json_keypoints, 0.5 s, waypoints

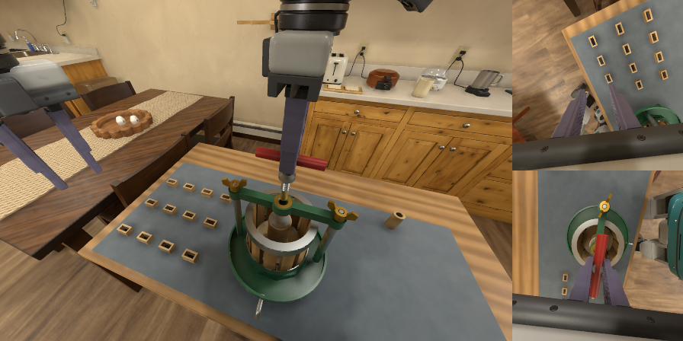R 381 -44 350, 0 0 -100, -95 31 0, 18. L 380 331 313, 0 0 -100, 84 -55 0, 42. Base. Head 2 41. Camera 154 3 526, 75 2 -66, 3 -100 0
{"right": {"points": [381.2, -44.2, 469.7, 399.3, -50.0, 349.7, 363.5, -38.4, 349.7]}, "left": {"points": [380.0, 330.6, 433.0, 406.1, 313.6, 313.0, 354.3, 347.5, 312.9]}, "base": [0.0, 0.0, 0.000], "head": [0.030, 0.720]}

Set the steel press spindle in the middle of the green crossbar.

{"right": {"points": [381.5, -44.8, 462.4, 391.2, -49.0, 342.4, 372.1, -42.8, 342.3]}, "left": {"points": [379.7, 330.6, 433.0, 405.7, 313.6, 313.1, 354.0, 347.6, 313.0]}}
